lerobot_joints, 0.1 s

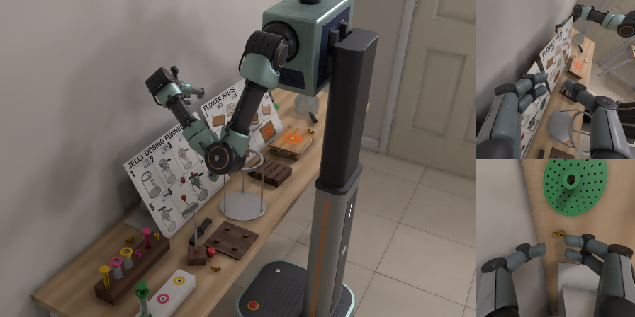R joints 9 31 58 36 -60 164, 473 -507 49, 22 -1 -98, -97 3 -22, 24, tips 0 -21 129, 12 20 131, -12 20 130. L joints 2 30 124 83 -92 63, 399 133 387, 6 -80 -59, -89 -32 34, 25, tips 0 22 145, 12 -20 146, -12 -21 146. Torso joints 914. Base. Camera -539 1473 1229, 41 -72 -56, -87 -50 1
{"right_j1.pos": 9.4, "right_j2.pos": 31.4, "right_j3.pos": 58.2, "right_j4.pos": 36.3, "right_j5.pos": -59.9, "right_j6.pos": 163.8, "right_grip.pos": 19, "right_thumb_x.pos": 0.0, "right_thumb_y.pos": -21.4, "right_thumb_z.pos": 129.2, "right_index_x.pos": 11.5, "right_index_y.pos": 19.7, "right_index_z.pos": 130.9, "right_middle_x.pos": -11.5, "right_middle_y.pos": 19.9, "right_middle_z.pos": 130.4, "left_j1.pos": 1.9, "left_j2.pos": 29.8, "left_j3.pos": 123.9, "left_j4.pos": 83.1, "left_j5.pos": -91.9, "left_j6.pos": 62.6, "left_grip.pos": 20, "left_thumb_x.pos": 0.0, "left_thumb_y.pos": 21.7, "left_thumb_z.pos": 145.3, "left_index_x.pos": 11.5, "left_index_y.pos": -20.5, "left_index_z.pos": 146.2, "left_middle_x.pos": -11.5, "left_middle_y.pos": -20.9, "left_middle_z.pos": 146.3, "t1.pos": 914.2, "forward.pos": 0.0, "left.pos": 0.0, "turn_left.pos": 0.0}

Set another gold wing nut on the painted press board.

{"right_j1.pos": 11.5, "right_j2.pos": 30.4, "right_j3.pos": 53.9, "right_j4.pos": 39.6, "right_j5.pos": -58.9, "right_j6.pos": 160.1, "right_grip.pos": 19, "right_thumb_x.pos": 0.0, "right_thumb_y.pos": -21.4, "right_thumb_z.pos": 129.2, "right_index_x.pos": 11.5, "right_index_y.pos": 19.3, "right_index_z.pos": 130.9, "right_middle_x.pos": -11.5, "right_middle_y.pos": 20.0, "right_middle_z.pos": 130.4, "left_j1.pos": 2.0, "left_j2.pos": 29.8, "left_j3.pos": 123.9, "left_j4.pos": 83.1, "left_j5.pos": -91.9, "left_j6.pos": 62.6, "left_grip.pos": 20, "left_thumb_x.pos": 0.0, "left_thumb_y.pos": 21.7, "left_thumb_z.pos": 145.3, "left_index_x.pos": 11.5, "left_index_y.pos": -20.5, "left_index_z.pos": 146.2, "left_middle_x.pos": -11.5, "left_middle_y.pos": -20.7, "left_middle_z.pos": 146.3, "t1.pos": 914.2, "forward.pos": -0.2, "left.pos": 0.0, "turn_left.pos": 0.0}
